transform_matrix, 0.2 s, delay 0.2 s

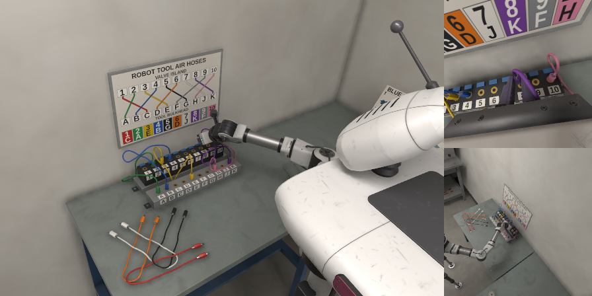R 977 -14 141, 76 10 -65, 13 -99 1, 14. Base. Camera -142 542 1025, 69 -41 -60, -47 -88 6
matrix: 0.638 0.134 0.758 0.977 0.093 -0.991 0.096 -0.014 0.764 0.009 -0.645 0.141; gripper: 0.014
base: 0.000 0.000 0.000

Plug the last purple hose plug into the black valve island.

matrix: 0.639 0.134 0.758 0.978 0.093 -0.991 0.096 -0.015 0.764 0.009 -0.646 0.119; gripper: 0.000
